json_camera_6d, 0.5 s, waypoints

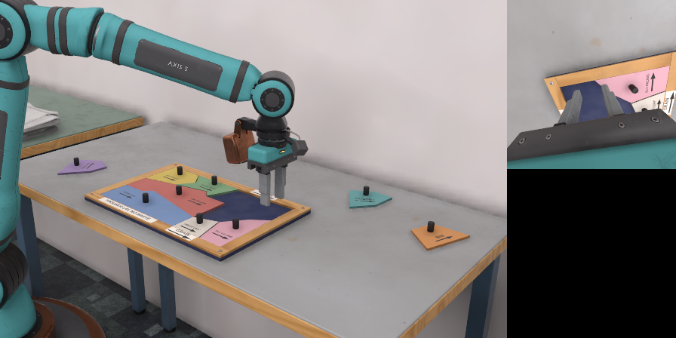R 41 58 1303, 0 93 36, -64 27 -72, 38. Camera 586, 0 -93 -36
{"arm": {"position": [0.041, 0.058, 1.303], "rotation": [0.766, 0.230, -0.600, -0.643, 0.272, -0.716], "gripper": 0.038}}

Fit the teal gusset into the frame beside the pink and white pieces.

{"arm": {"position": [0.220, 0.021, 1.410], "rotation": [0.761, 0.230, -0.607, -0.649, 0.278, -0.708], "gripper": 0.038}}
